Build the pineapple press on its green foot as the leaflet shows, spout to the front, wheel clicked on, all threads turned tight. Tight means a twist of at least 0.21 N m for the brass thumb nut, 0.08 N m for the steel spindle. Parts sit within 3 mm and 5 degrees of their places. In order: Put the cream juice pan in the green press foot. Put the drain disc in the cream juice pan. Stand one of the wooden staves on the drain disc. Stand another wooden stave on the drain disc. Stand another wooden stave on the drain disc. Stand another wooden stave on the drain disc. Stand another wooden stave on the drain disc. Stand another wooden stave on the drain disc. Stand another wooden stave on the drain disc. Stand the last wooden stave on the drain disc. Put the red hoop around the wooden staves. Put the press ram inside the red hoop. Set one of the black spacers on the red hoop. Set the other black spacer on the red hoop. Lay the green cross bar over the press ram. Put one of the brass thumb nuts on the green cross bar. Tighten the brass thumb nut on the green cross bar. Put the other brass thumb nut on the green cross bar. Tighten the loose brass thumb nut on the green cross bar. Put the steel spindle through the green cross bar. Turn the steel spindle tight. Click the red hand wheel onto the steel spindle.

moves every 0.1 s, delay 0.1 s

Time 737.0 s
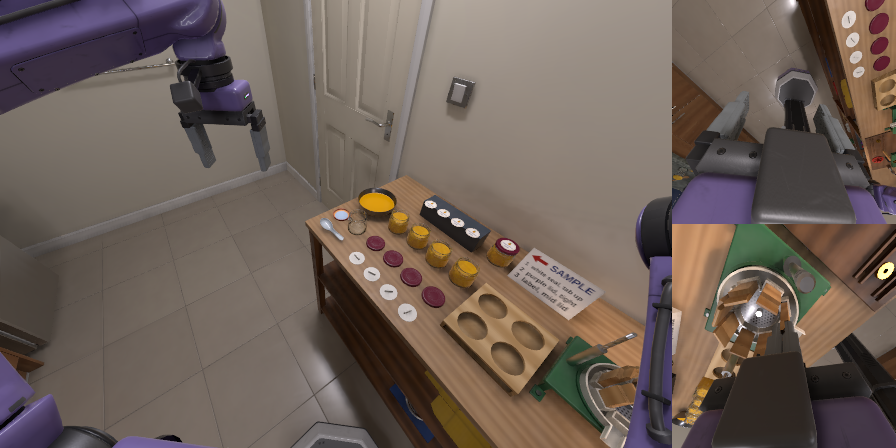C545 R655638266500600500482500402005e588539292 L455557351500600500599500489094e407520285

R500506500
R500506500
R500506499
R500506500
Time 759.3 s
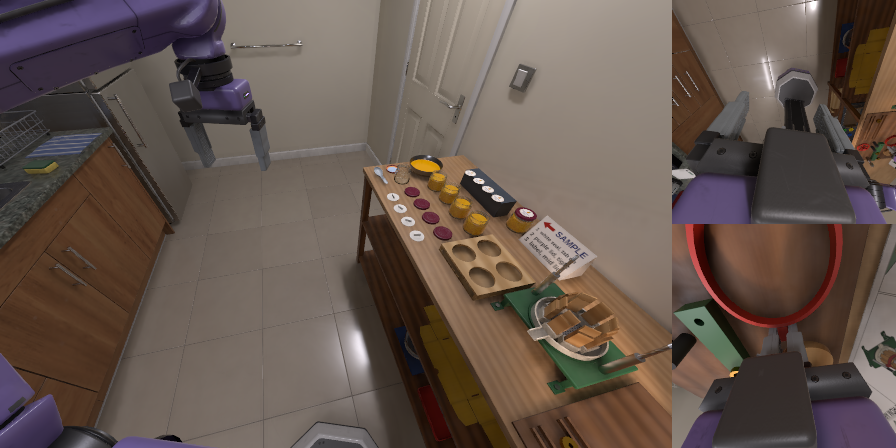C545 R685672197502600491598500521013e633564244 L455557351500600500599500489094e407520285

R500460500
R499442501
R499429503e487469525
R497425508e484468527
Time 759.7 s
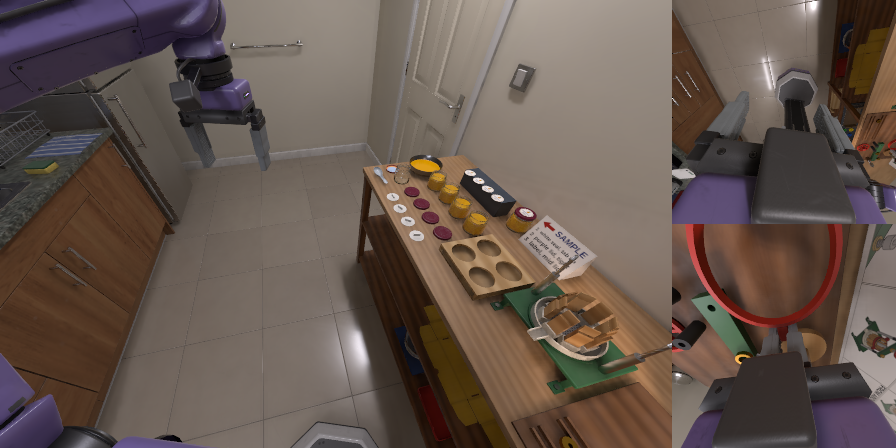C545 R685658197502600490598500521013e629555250 L455557351500600500599500489094e407520285

R493432523e479467533
R489441541e473466538
R485452557e467468543
R483458565e462472543
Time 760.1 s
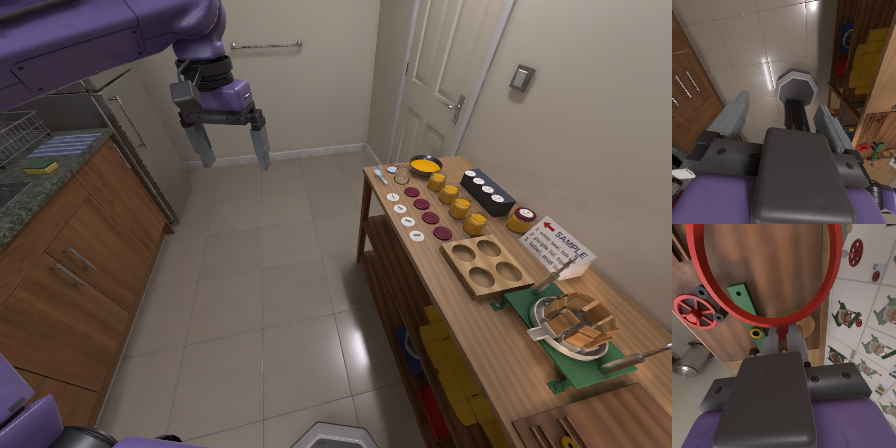C545 R683637204503600491598499521013e624547259 L455557351500600500599500489094e407520285

R481462568e459476541
R481464569e457479537
R481465569e456481534
R481466569e455483530
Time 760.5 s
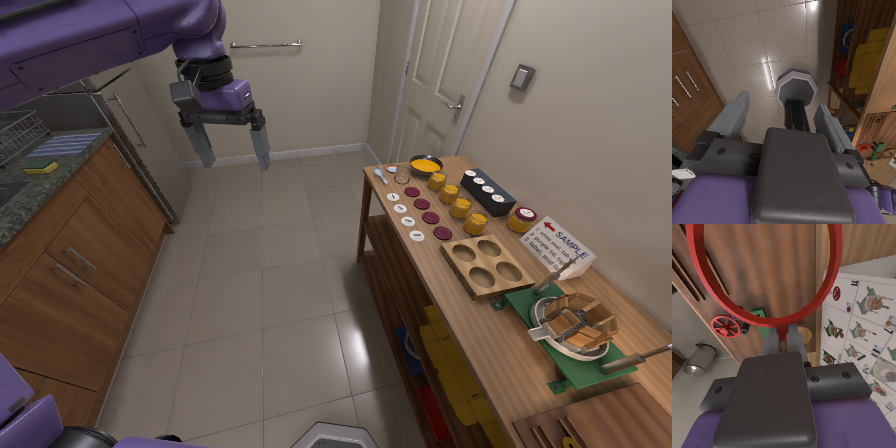C545 R677623226503599490598499521013e610538274 L455557351500600500599500489094e407520284

R481470571501499501500e456487526
R480475573e457491523
R480482575e460495520
R480488577e463498518
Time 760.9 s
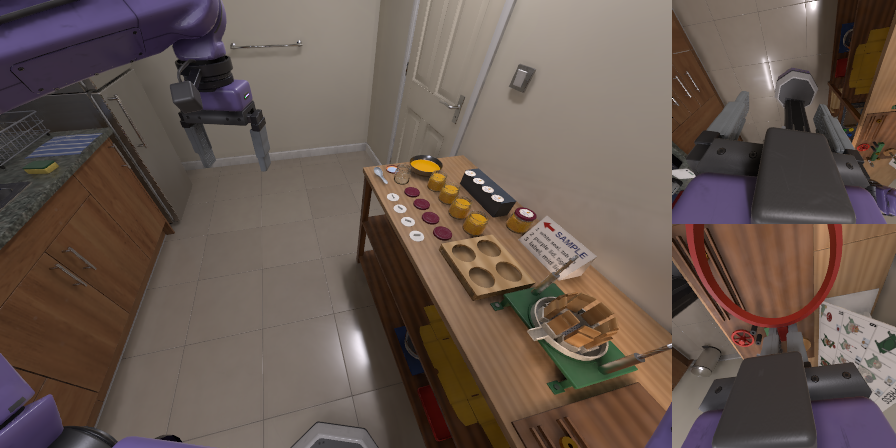C545 R671612251503600490598499521013e594533284 L455557351500600500599500489094e407520285

R480495577e467502516
R480498577e471504515
R480501574e476506513
R481502570e481507511
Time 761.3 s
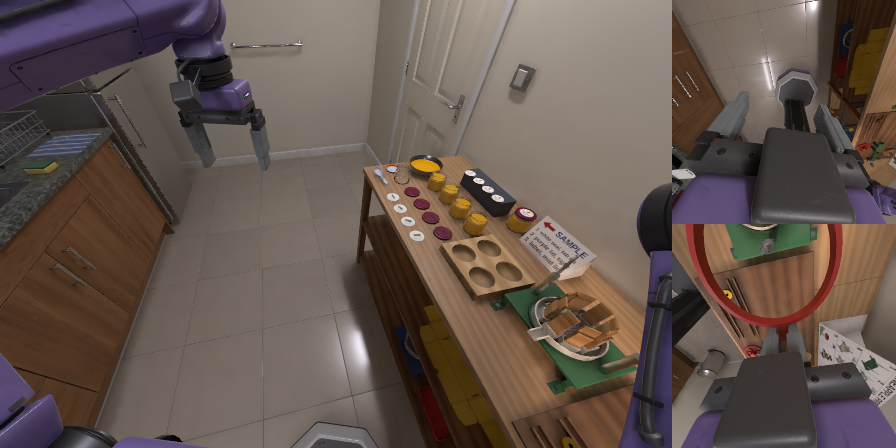C545 R664609277503599490598500521013e582533291 L455557351500600500599500489094e407520285

R484506556e487508508
R488511542e493509507
R493527526e499514508
R497544514e504520511
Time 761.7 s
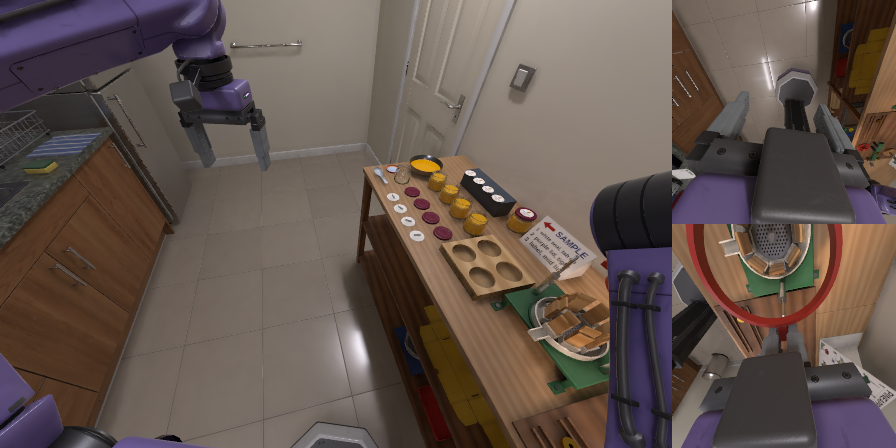C545 R658611297502599490598500522013e576536294 L455557351500600500599500489094e407520284

R499556506e508525511
R500557502e509525510
R500545500e508521507
R499530500e505514505
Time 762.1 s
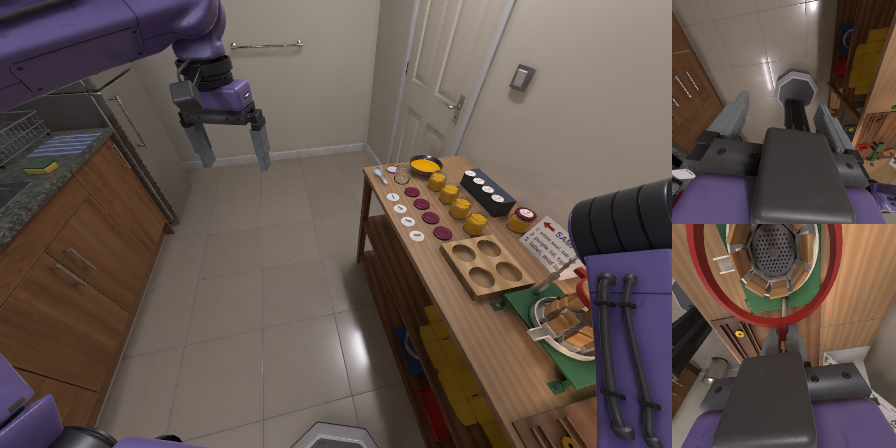C545 R657628301502600491598500522013e578544298 L455557351500600500599500489094e407520285

R499515499e503507502
Re501503501
hold
hold
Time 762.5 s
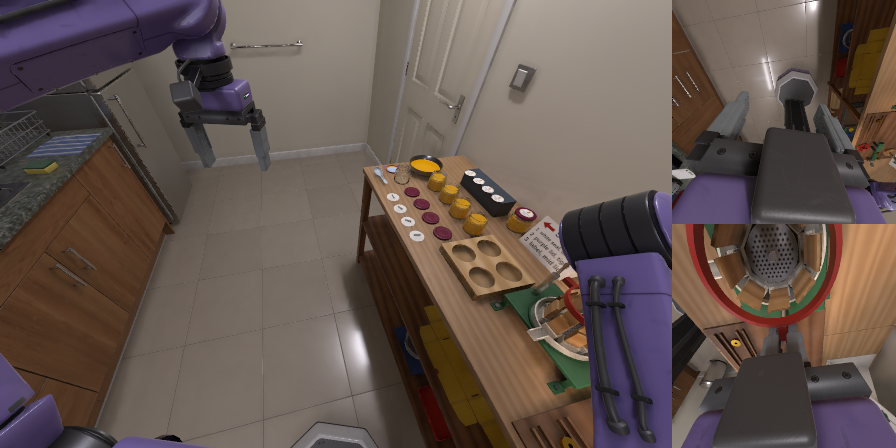C545 R657636301502600491598500522013e579548299 L455557351500600500599500489094e407520285

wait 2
R499500500501500500500
R498502500
R498503500
R499505500501500501500
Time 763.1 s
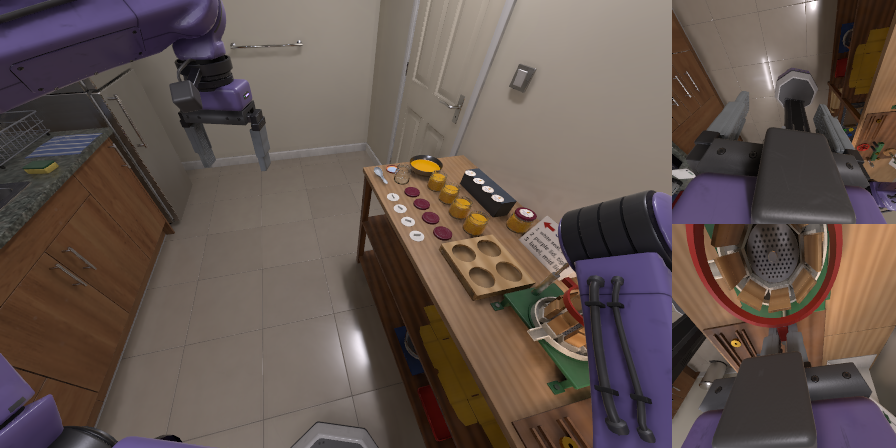C545 R657637301502600491598500522013e579548299 L455557351500600500599500489094e407520285

R500505500
R500506500
R500505500
R500505500
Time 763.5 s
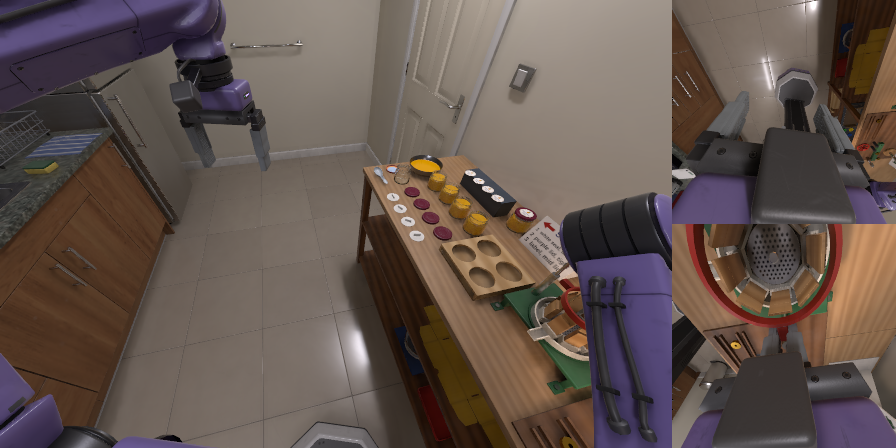C545 R657639301501600492598501522013e580549299 L455557351500600500599500489094e407520285

R500505500
R500505500
R500506500
R500506500
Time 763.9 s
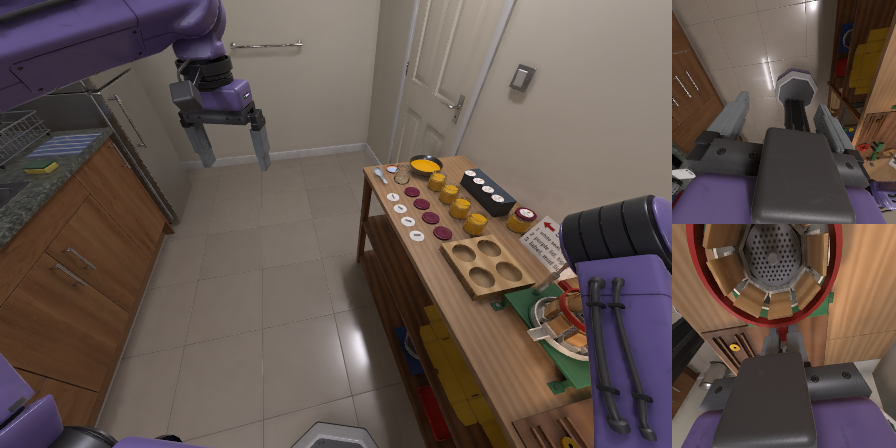C545 R657641301501600492598500522013e581550299 L455557351500600500599500489094e407520285

R499506500
R499504500
R499502500
R500501500500500500510
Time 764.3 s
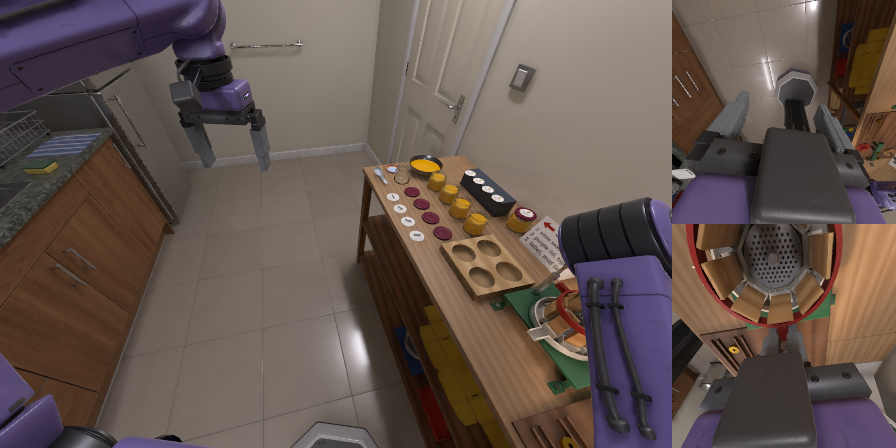C545 R657643301501600492598500522013e581551300 L455557351500600500599500489094e407520285

hold
hold
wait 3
R500490499
R500478499e493490498
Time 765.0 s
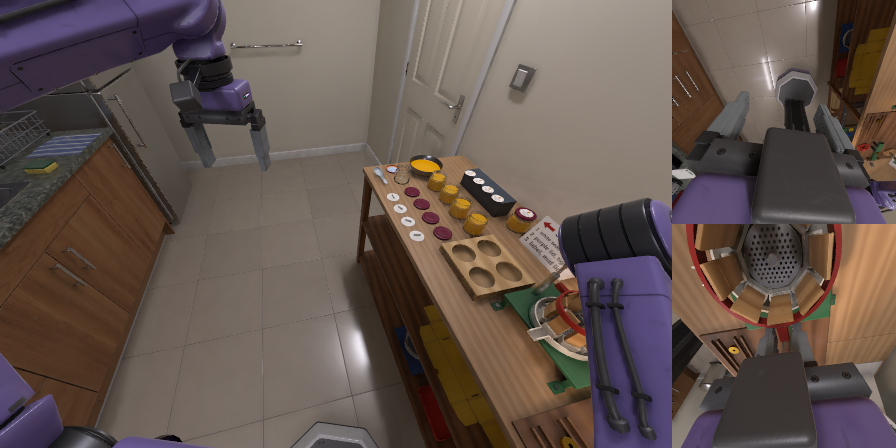C545 R657643301501600492598501522023e581551300 L455557351500600500599500489094e407520285

R500456500e489479495
R499440500500500500515e487472492
R500430499e487466488
R500433495e490469487
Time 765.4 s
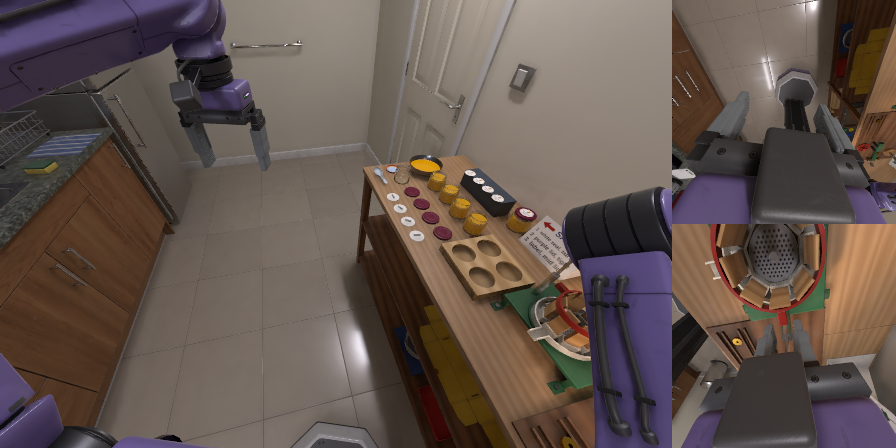C545 R657631301502600492598500522038e578545298 L455557351500600500599500489094e407520284

R503449487500501500500
R507468478500503500500
R512486462500504500500
R517497448501505501500e517493490
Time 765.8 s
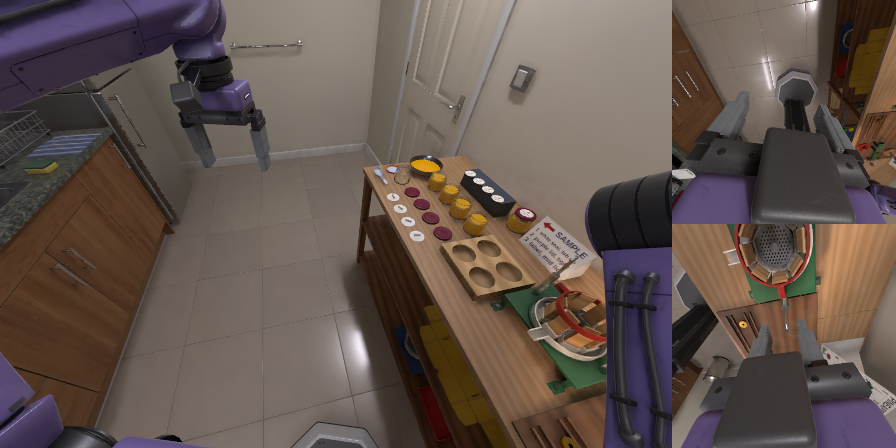C545 R659611296502600492598500520038e577535293 L455557351500600500599500489094e408520285

R521505435501507501500e525497489
R522512427501508500500e532500488
R523516424501510500500e537501485
R523517423501510500500e541503482
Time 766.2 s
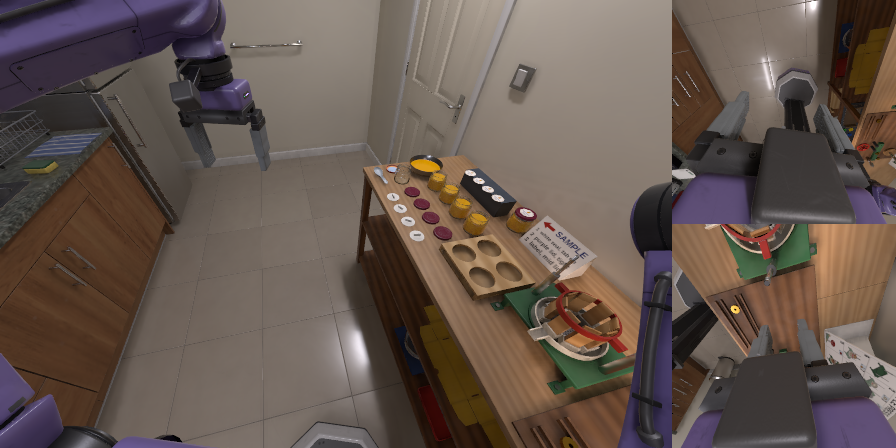C545 R665613274501600493599500512038e587534289 L455557351500600500599500489094e407520285

R524518423501510500500e545506478
R524518423501510499500e546508473
R524518423501510499500e547510468
R524517423501510499500e547512464
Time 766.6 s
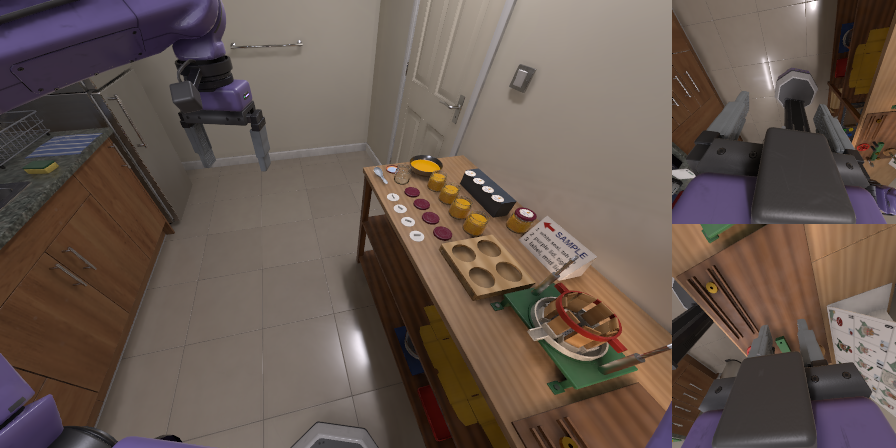C545 R674619247500600495600500499038e603536280 L455557351500600500599500489094e407520285

R524517423501510499500e547515459
R524517423501510499500e544517455
R524518423502510499500e542521450
R525518423502510499500
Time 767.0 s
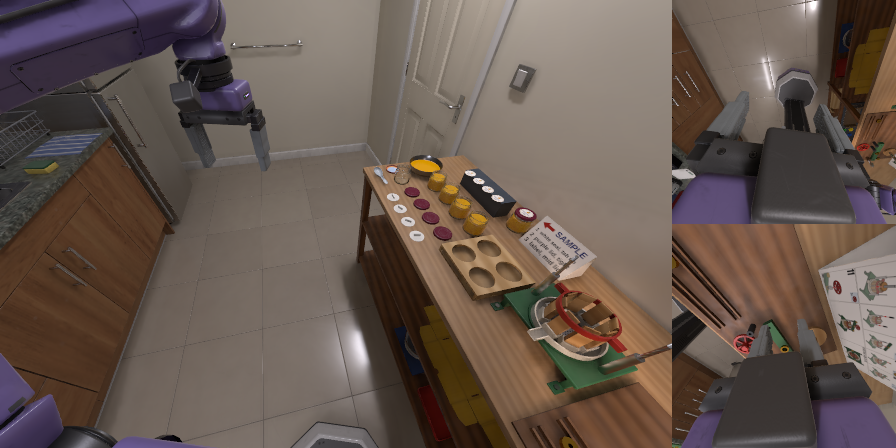C545 R681624224499600497599500489038e615540269 L455557351500600500599500489094e407520285

R525518423501510499500
R525518424501510498500
R522521432501509498500
R518524442501507499500
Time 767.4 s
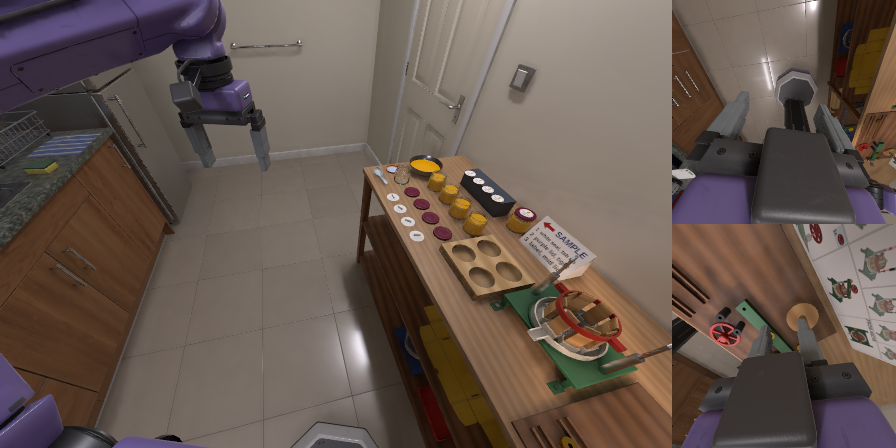C545 R689631197499600499597501477038e628549248 L455557351500600500599500489094e407520285

R512525462500504499500
R507522480
R504514494
hold
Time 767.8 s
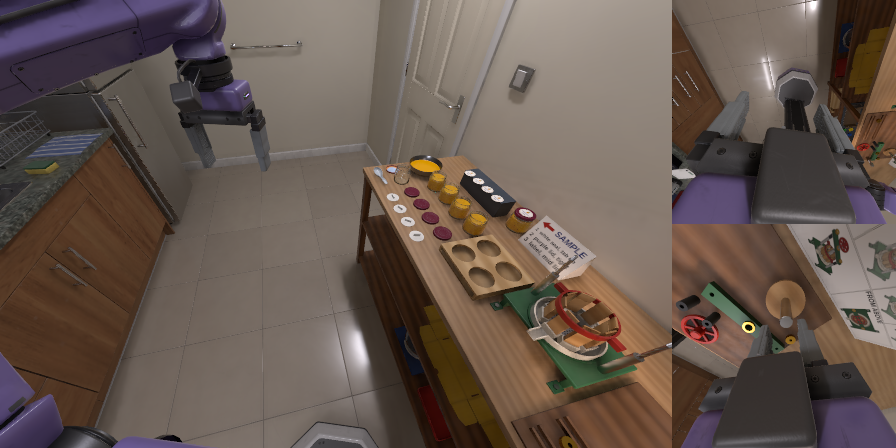C545 R694639182499600501596501471038e633560234 L455557351500600500599500489094e407520285

hold
hold
hold
hold
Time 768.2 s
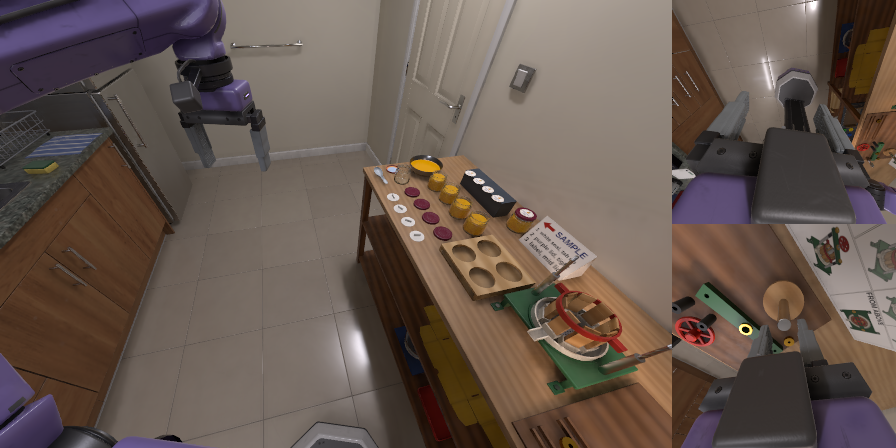C545 R694641181500600500596500471038e633561233 L455557351500600500599500489094e407520285

hold
hold
R499505500
R499511499500501500500
R499520499
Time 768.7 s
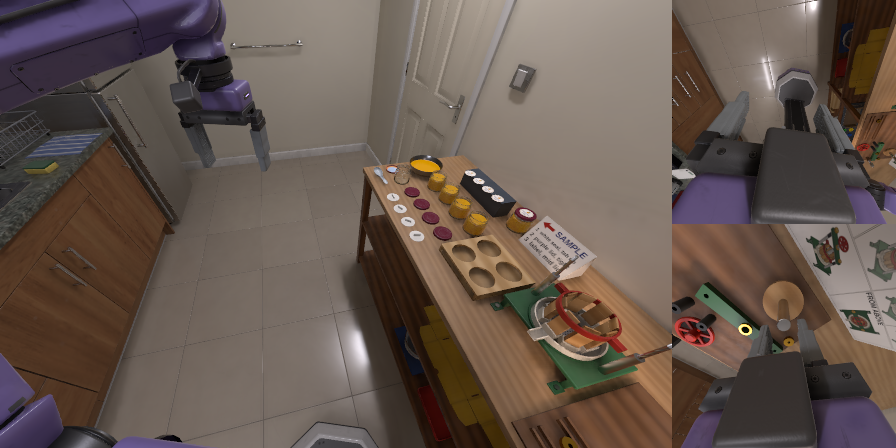C545 R695641181500600500596500471038e633561233 L455557351500600500599500489094e407520285

R500523499
R500522500
R500517499
R500509500
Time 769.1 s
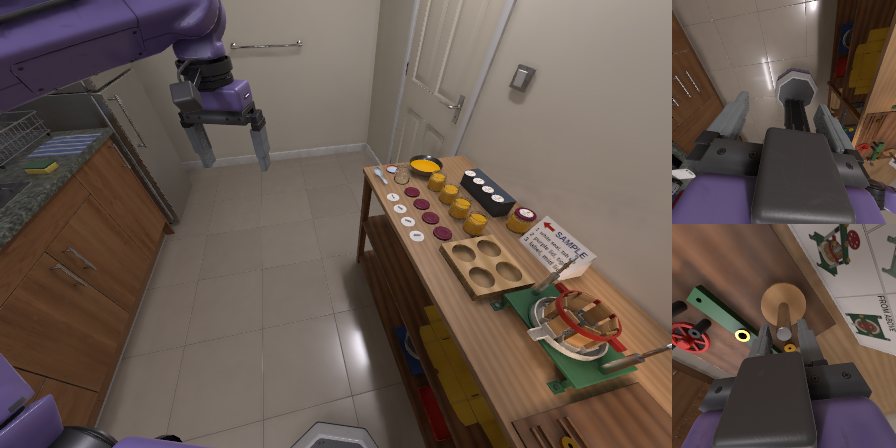C545 R694648181500600500595500470038e633564231 L455557351500600500599500489094e407520285

hold
hold
R500500500500500500462
R500500500
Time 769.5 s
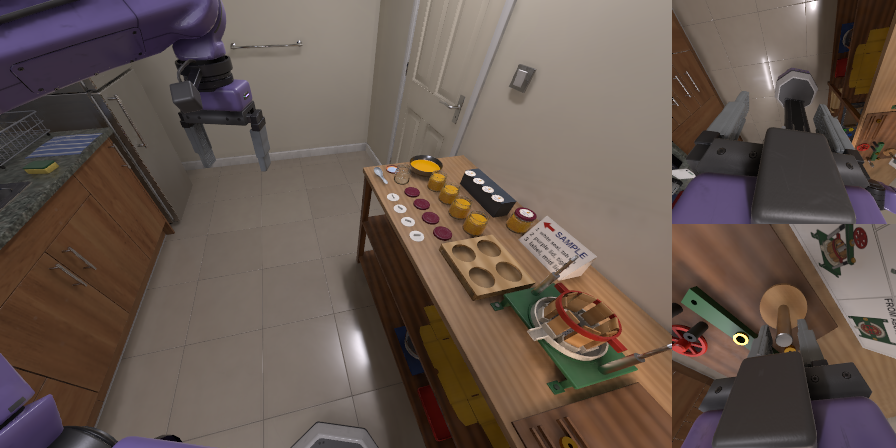C545 R694651181500600500595500470038e634565230 L455557351500600500599500489094e407520285

hold
hold
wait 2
R499491501
R498481505500499500500
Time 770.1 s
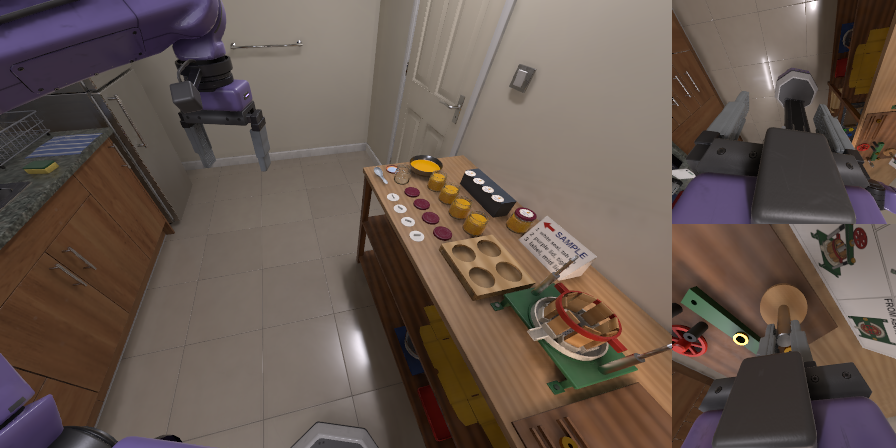C545 R694651181500600500595500470021e634565230 L455557351500600500599500489094e407520285

R495466518500496500500
R490456533500493500500e492465537
R485453550500489500500
R481457562500487500500
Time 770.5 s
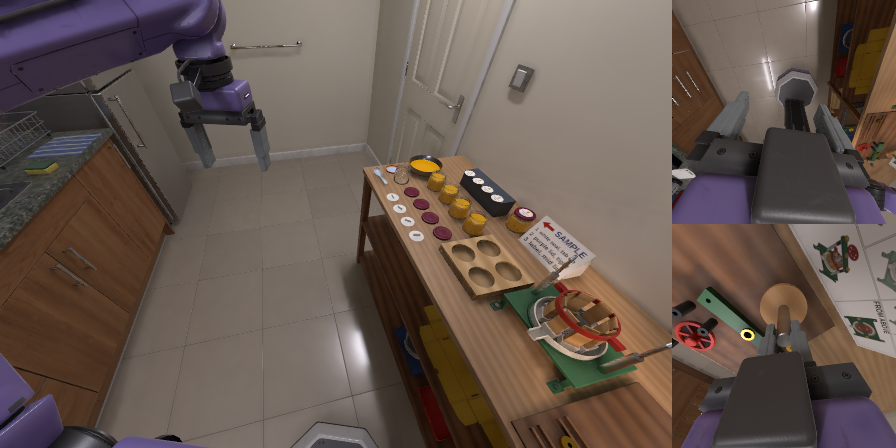C545 R692639188501600500597499475021e631554242 L455557351500600500599500489094e407520285

R479462568500485501500
R479464570500484501500
R479465569500484501500e465469549
R479464569500484501500e462473546
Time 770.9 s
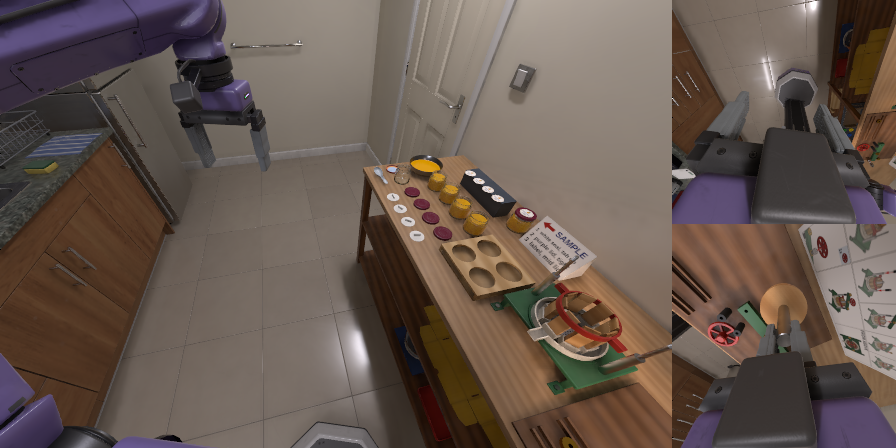C545 R686628207501600500599499490021e624543255 L455557351500600500599500489094e407520284

R479464569500484501500e459476542
R479463570500484501500e457477536
R479464570501484500500e456479532
R479464569501484500500e455481528
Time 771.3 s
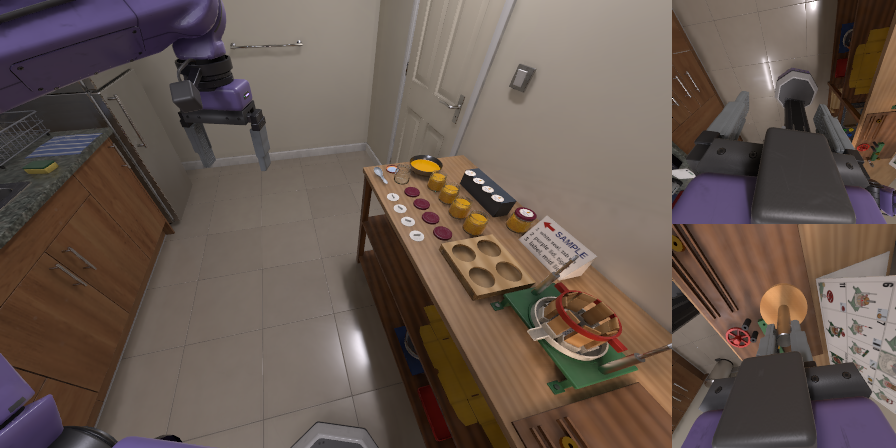C545 R679615231500600499600500509021e610534271 L455557351500600500599500489094e407520285

R479464569501484500500e456483523
R479464569500484501500e458485519
R479464569500484501500e460487515
R479464570500484500500e463489511
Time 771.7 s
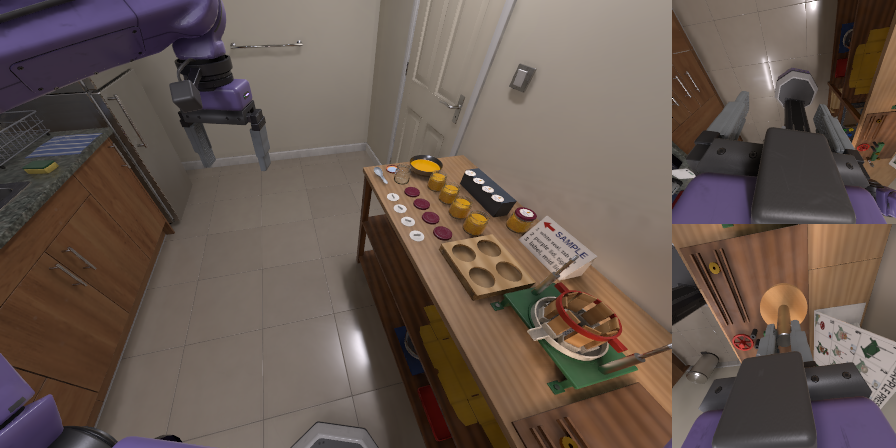C545 R672603255500600500596500527021e594528280 L455557351500600500599500489094e407520285

R479467571501484500500e466491509
R479470571501484500500e470494507
R479477570501485500500e476497507
R480486568500486500500e481501508
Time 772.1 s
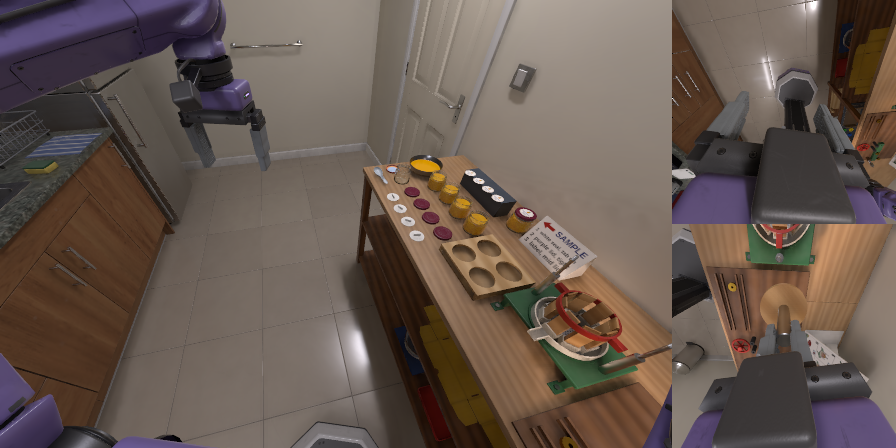C545 R664591283500600500588500547021e580525284 L455557351500600500599500489094e407520285

R480501568500487500500e485507512
R481517566500486500500e489513515
R482533559501486500500e493519518
R485543550501486500500e496523518
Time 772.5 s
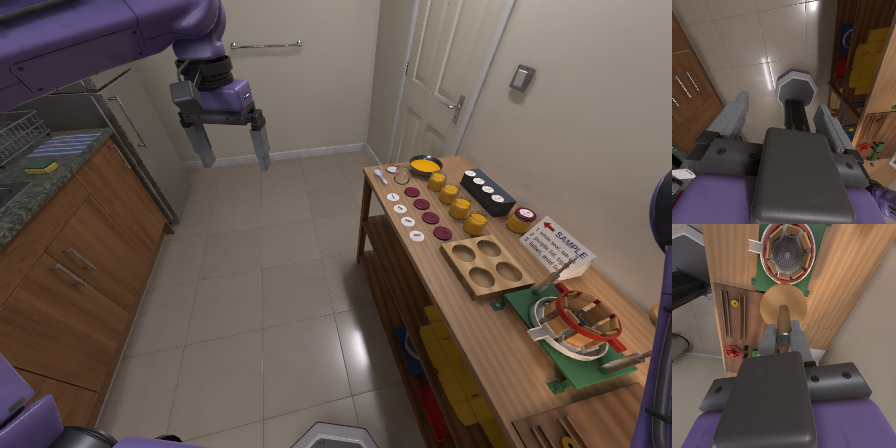C545 R658591303500600499581500559021e576527288 L455557351500600500599500489094e407520285

R489548538501488500500e499524517
R492548528500490500500e501524516
R495540517500493500500
R497529508
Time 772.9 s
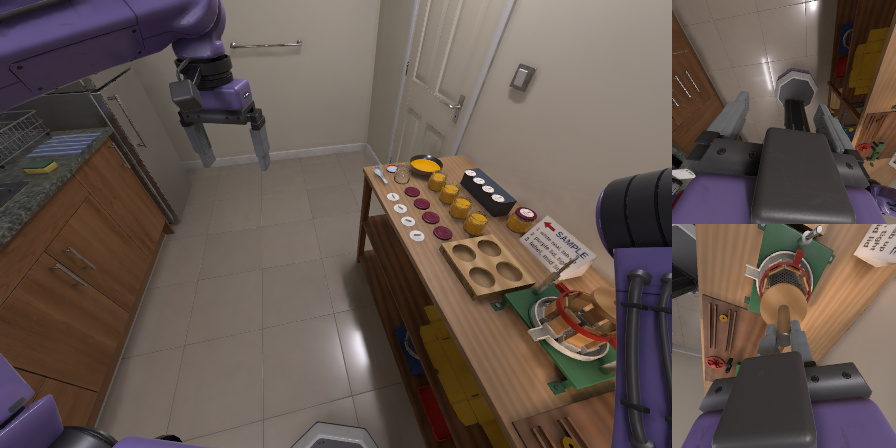C545 R653609319500600500570500572021e575537295 L455557351500600500599500489094e407520284

R498515502501499500500
R499505500
hold
hold
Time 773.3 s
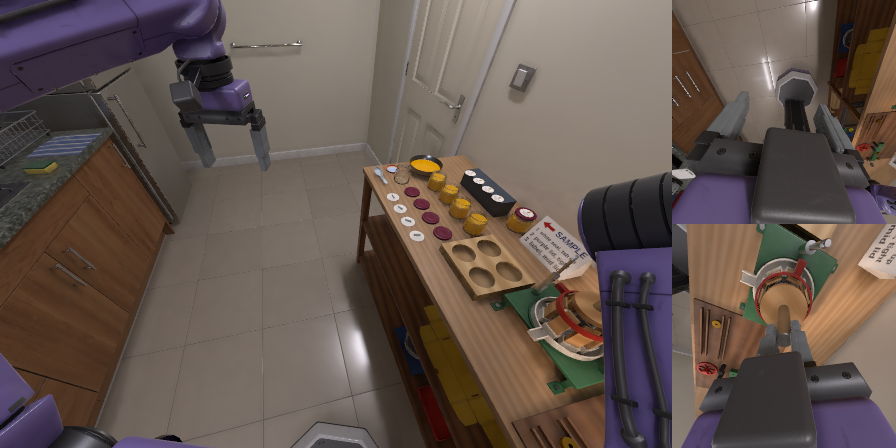C545 R653615320500600500568500573021e575538295 L455557351500600500599500489094e407520284

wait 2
R500500500
R499502500
R499503500
R499504499
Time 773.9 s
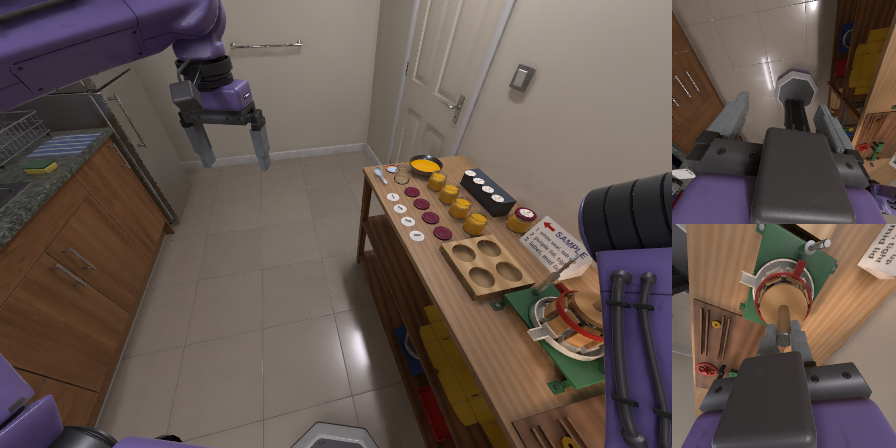C545 R653615320500600500568500573021e575539295 L455557351500600500599500489094e407520285

R500504499
R500504499
R500504500
R500504500
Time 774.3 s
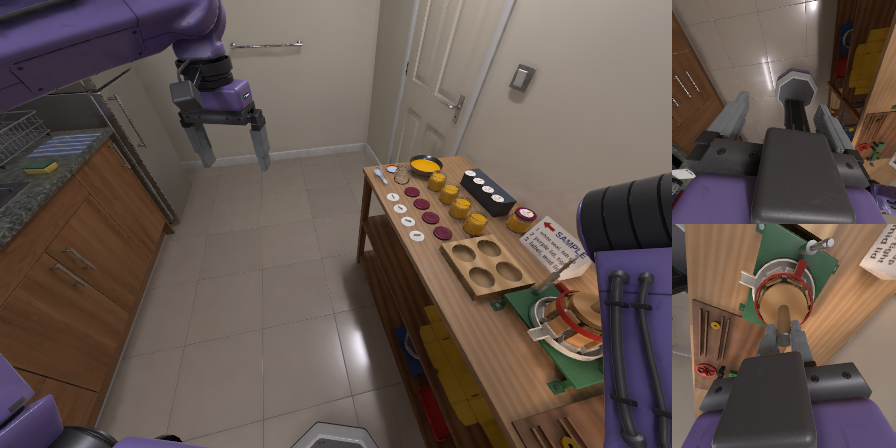C545 R653617320500600500568500573021e576539296 L455557351500600500599500489094e407520284

hold
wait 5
R499498500
hold
hold
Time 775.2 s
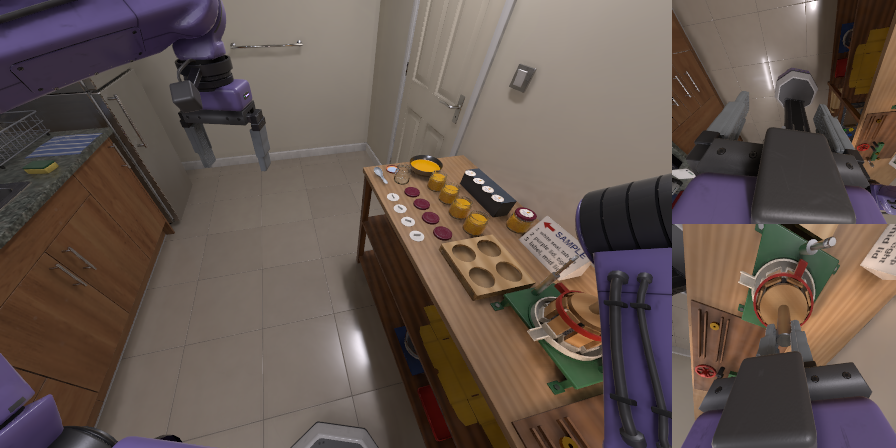C545 R653618320500600500568500573021e576540296 L455557351500600500599500489094e407520285

R499499499
hold
hold
R500507500
R500516500
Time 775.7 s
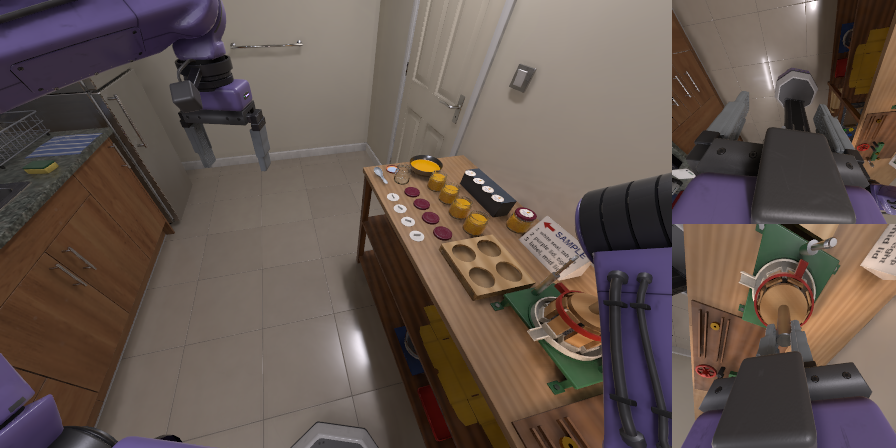C545 R653618320500600500568500573021e576540296 L455557351500600500599500489094e407520285

R500526500e501515507
R500531500500500499500
R500532499
R500528499
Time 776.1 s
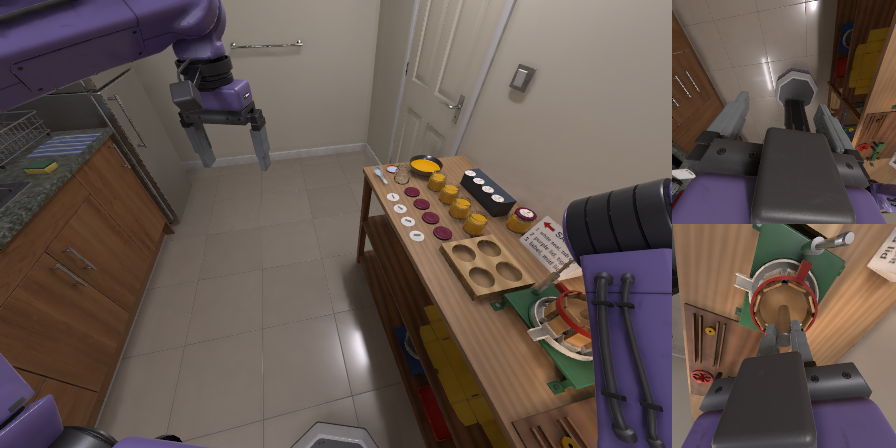C545 R653628320500600500568499573021e576545298 L455557351500600500599500489094e407520284

R500520499
R499513499
hold
R499502500500500500513
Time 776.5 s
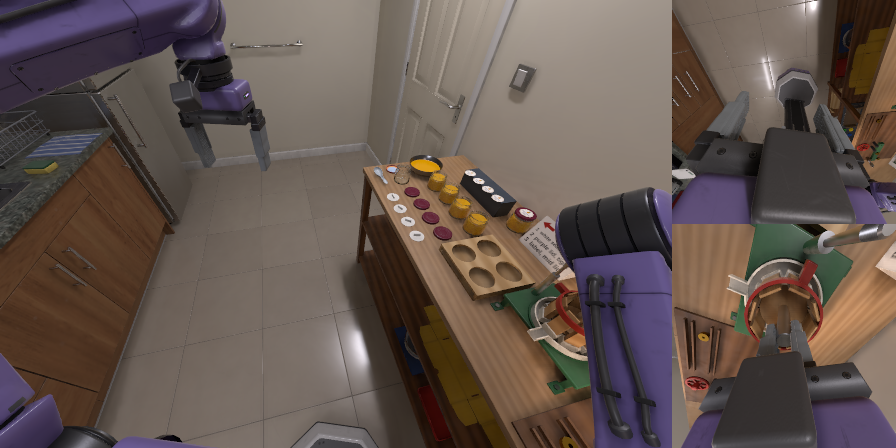C545 R653634320501600500568499573021e577547299 L455557351500600500599500489094e407520285

hold
R500501500
hold
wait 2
R500491500
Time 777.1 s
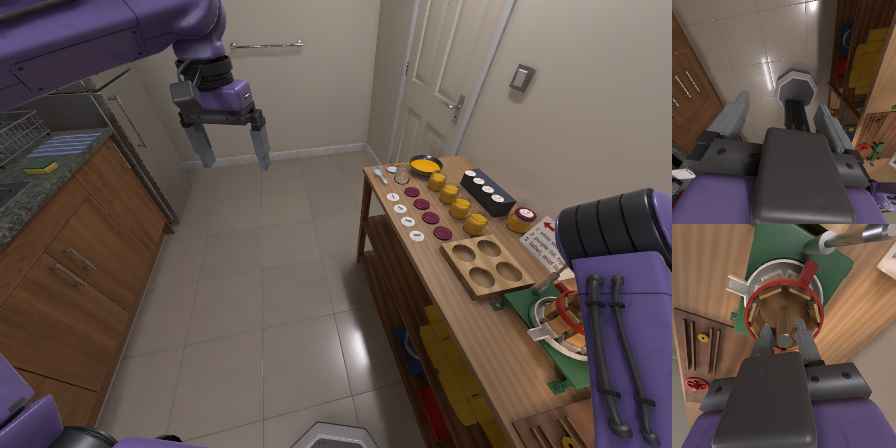C545 R653635320501600500568499573034e577548299 L455557351500600500599500489094e407520285

R500480498500501500504
R499464493500507500500e492482494
R499453485500514500500e489477492
R498451472499525500500e487475490
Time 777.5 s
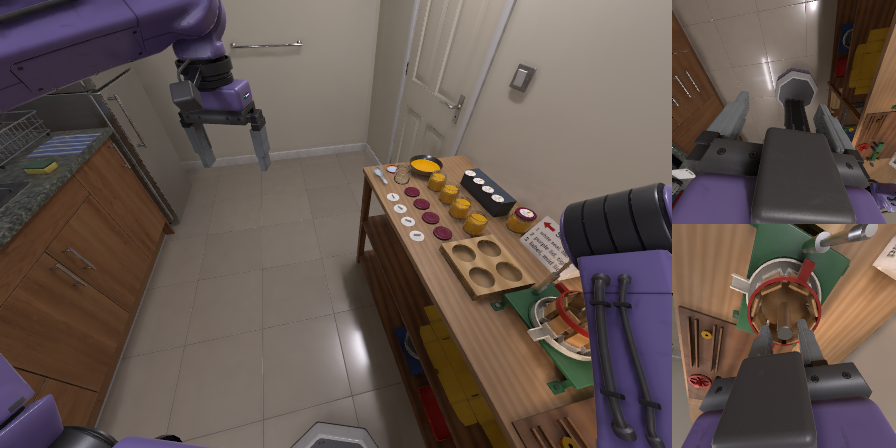C545 R653629320501600500570499572038e576545298 L455557351500600500599500489094e407520284

R497456461499533500500e487475489
R497467449500540500500e488477489
R497476441500543500500e490481490
R496488437500542501500e494486492
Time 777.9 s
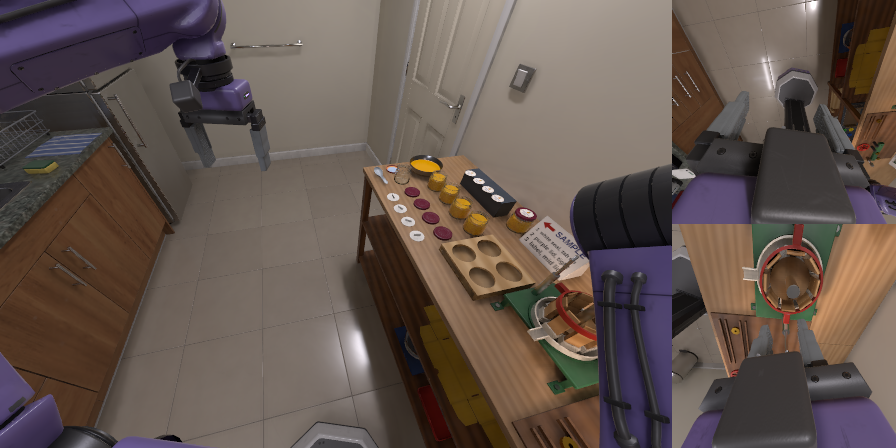C545 R652613308501600500590499543038e572536295 L455557351500600500599500489094e407520285

R496499436499541501500e498492495
R496511433499544501500e504498498
R496521430499548500500e511503500
R496529428499552500500e518507501
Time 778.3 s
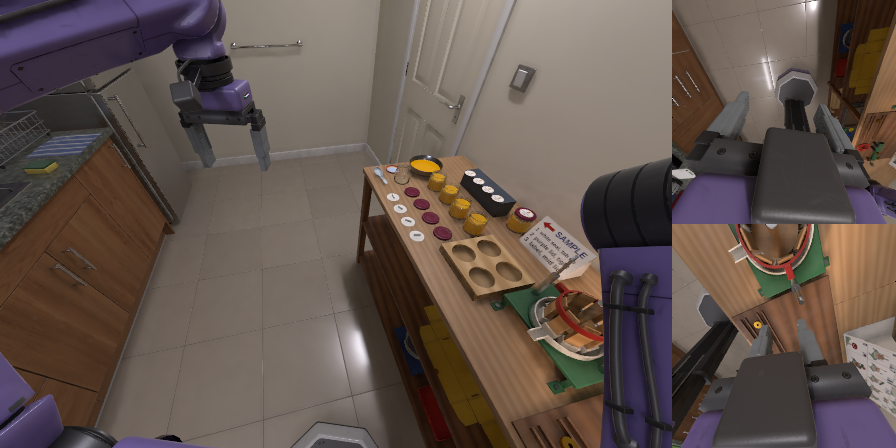C545 R651612283500600500599500486038e572532292 L455557351500600500599500489094e407520285

R496533428500553500500e526509500
R496535429500554500500e533510498
R495536429500554500500e539511495
R496536430499553500500e544513491
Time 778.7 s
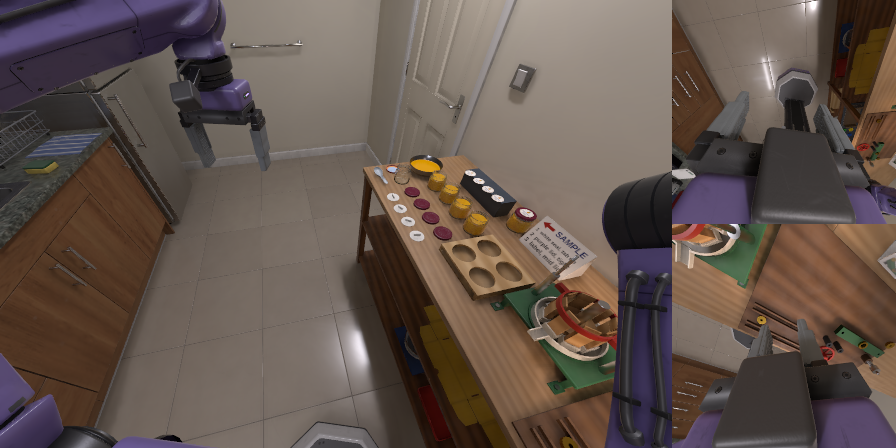C545 R650622261500600500576500435038e579534292 L455557351500600500599500489094e407520285

R496536430499553500500e549514486
R496536430499553500500e552516480
R495535430499554500500e554517473
R496535431500553499500e554518467
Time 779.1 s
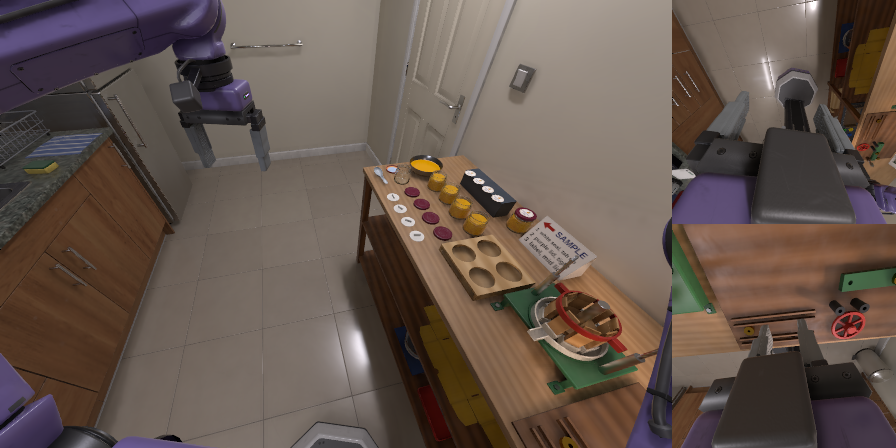C545 R648635236500600500521500402038e596539287 L455557351500600500599500489094e407520285

R496535434500550499500e552519462
R497535443500542499500e545520463
R497534456499531500500
R499530473499518500500
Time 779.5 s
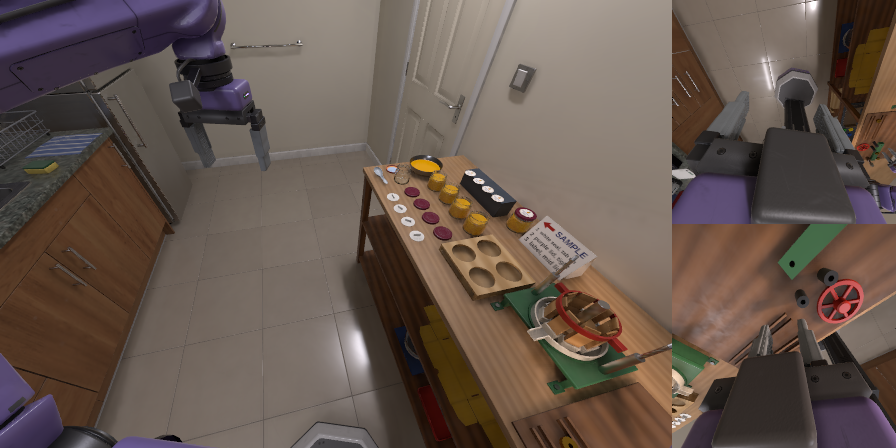C545 R646647213500600500460500408038e614545275 L455557351500600500599500489094e407520285

R500523487
R500514496
hold
R500501501
